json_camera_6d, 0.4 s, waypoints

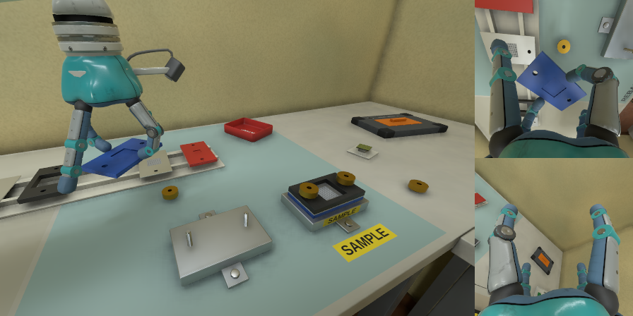R 339 -305 94, -40 -22 89, 90 -27 34, 126, tips 0 -73 123, 72 0 123, 0 72 123, -72 0 123. L -161 -7 294, 0 88 48, 96 13 -24, 49, tips 0 32 114, 84 0 118, 0 -31 112, -84 0 118. Base. Head -6 29. Camera 219, 0 -88 -48
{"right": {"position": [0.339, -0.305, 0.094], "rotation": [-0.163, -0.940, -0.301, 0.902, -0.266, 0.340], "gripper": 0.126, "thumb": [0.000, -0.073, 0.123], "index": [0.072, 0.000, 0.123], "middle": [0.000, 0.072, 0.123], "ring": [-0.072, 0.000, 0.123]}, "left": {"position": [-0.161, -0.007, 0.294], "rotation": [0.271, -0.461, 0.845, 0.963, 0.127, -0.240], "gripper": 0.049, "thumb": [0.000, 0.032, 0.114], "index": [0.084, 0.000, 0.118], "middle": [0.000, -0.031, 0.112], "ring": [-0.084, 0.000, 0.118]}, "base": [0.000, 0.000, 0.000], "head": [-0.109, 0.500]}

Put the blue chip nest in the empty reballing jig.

{"right": {"position": [0.339, -0.305, 0.094], "rotation": [-0.163, -0.939, -0.301, 0.902, -0.266, 0.340], "gripper": 0.126, "thumb": [0.000, -0.073, 0.123], "index": [0.072, 0.000, 0.123], "middle": [0.000, 0.072, 0.123], "ring": [-0.072, 0.000, 0.123]}, "left": {"position": [-0.097, 0.017, 0.251], "rotation": [0.697, -0.340, 0.631, 0.717, 0.332, -0.613], "gripper": 0.034, "thumb": [0.000, 0.026, 0.111], "index": [0.085, 0.000, 0.118], "middle": [0.000, -0.023, 0.109], "ring": [-0.085, 0.000, 0.118]}, "base": [0.000, 0.000, 0.000], "head": [-0.110, 0.500]}
